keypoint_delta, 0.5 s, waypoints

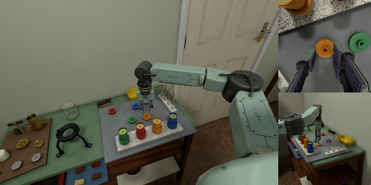R 0 520 528, 0 100 -1, -100 0 1, 34. Base. Camera 596, -5 60 80, 100 8 0

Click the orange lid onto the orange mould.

R498511503501500502501500502 B500500500
